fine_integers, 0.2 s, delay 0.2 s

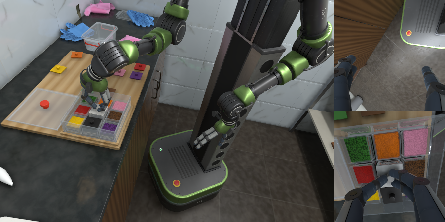R 544 29 949, 0 0 -100, -84 54 0, 4, tips 0 -12 144, 12 8 146, -12 10 146. L 122 222 787, 38 0 -93, -93 0 -38, 126, tips 0 75 145, 12 -74 147, -12 -74 147. Base. Camera 598 633 1537, -35 -61 -71, -91 39 12
54431,2922,94945,14983,-27593,-34,363,0,-1173,14441,1151,769,14584,-1152,1031,14617,12213,22237,78722,-20110,20095,-3907,12610,0,7516,14544,1151,-7408,14653,-1152,-7408,14653,0,0,0

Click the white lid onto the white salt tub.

54525,2852,93981,14980,-27594,-36,687,0,-1401,14456,1151,992,14585,-1151,1257,14633,12187,22242,78692,-20104,20090,-3910,12610,0,7520,14542,1152,-7410,14652,-1151,-7410,14652,4,-3,-1
